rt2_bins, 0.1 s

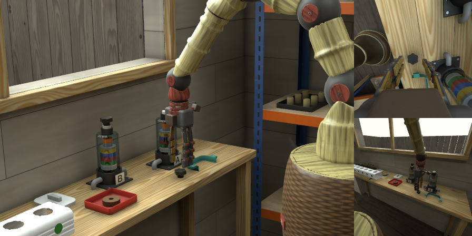R 493 -371 67, 0 0 -100, 72 -69 1, 58. Base. Camera 465 1496 695, 2 -97 -25, -100 -1 -2

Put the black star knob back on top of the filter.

0 128 128 119 128 128 128 155 128 128 128
